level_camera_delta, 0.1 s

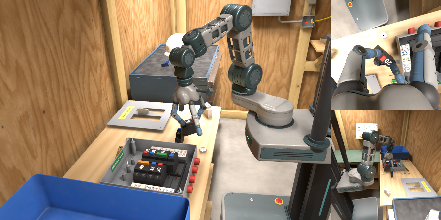R 64 555 941, 8 100 -2, -96 8 -27, 38, tips 0 -29 156, 107 0 152, 0 28 157, -106 0 152. Base. Camera 704, -3 47 88, 100 6 0

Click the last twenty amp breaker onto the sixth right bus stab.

R492497477503541506486t500517492i502500498m500472486r503500502 B500500500
